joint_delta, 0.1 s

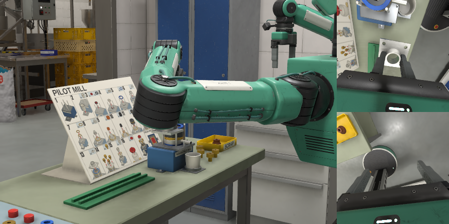R joints 123 60 -86 118 122 -110 64, 418 -283 304, -1 -1 -100, 0 -100 1, 110. L joints 104 78 -85 128 104 -103 -28, 410 366 162, 0 0 -100, -98 -17 0, 33. Torso joints 578. Camera -549 1366 440, 68 -71 -17, -72 -69 0

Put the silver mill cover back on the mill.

R500500500500501500500500 L513418516461525488550467
